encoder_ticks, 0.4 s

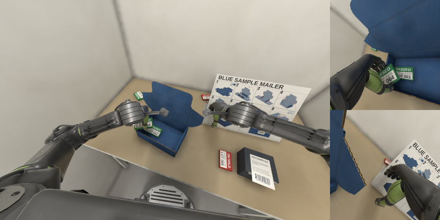R joints 70 57 -82 126 34 -74 74, 476 -194 127, 13 1 -99, 99 1 13, 79, tips 15 0 124, 21 94 125, 4 94 125, -12 94 122, -27 92 108. L joints 46 37 -55 134 27 -112 76, 405 142 128, 0 0 -100, -98 -21 0, 54, tips 15 -11 125, 21 -79 126, 4 -80 125, -12 -79 121, -27 -77 109. Torso joints 418. Base. Head 7 49. Camera 100 9 584, 65 8 -75, 12 -99 0
2847,2699,1118,3484,2433,1206,2895,79,15,0,124,21,94,125,4,94,125,-12,94,122,-27,92,108,2575,2465,1422,3571,2354,769,2914,54,15,-11,125,21,-79,126,4,-80,125,-12,-79,121,-27,-77,109,418,0,0,2048,2124,2602

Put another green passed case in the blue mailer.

2848,2699,1119,3485,2434,1205,2895,79,15,-1,124,21,94,125,4,94,125,-12,94,122,-28,95,107,2627,2348,1341,3536,2396,884,2749,39,16,-25,123,21,-69,124,4,-79,125,-12,-77,121,-27,-77,109,417,0,0,2048,2124,2602
